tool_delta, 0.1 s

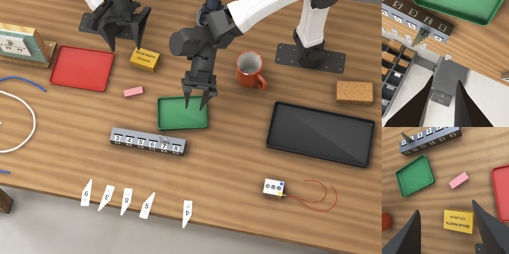R -260 1491 864, 21 83 -52, -94 32 13, 75. L -75 1510 694, -20 63 -75, 97 21 -8, 34. Camera 1647, -5 92 39, 100 5 0

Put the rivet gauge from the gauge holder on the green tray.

L504460510499499506500
